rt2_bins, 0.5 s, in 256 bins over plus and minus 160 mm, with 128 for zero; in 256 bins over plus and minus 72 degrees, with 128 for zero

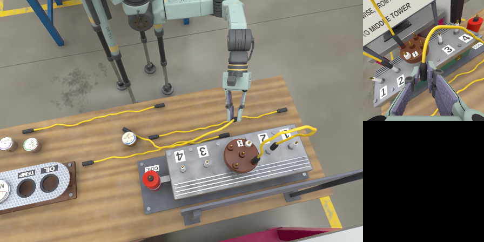R 850 9 232, 64 -45 -62, -73 -60 -33, 17. Base. Camera 1036 -333 1022, -32 21 -92, 57 82 -1

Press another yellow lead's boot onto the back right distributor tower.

0 183 76 166 85 117 163 255 128 128 128
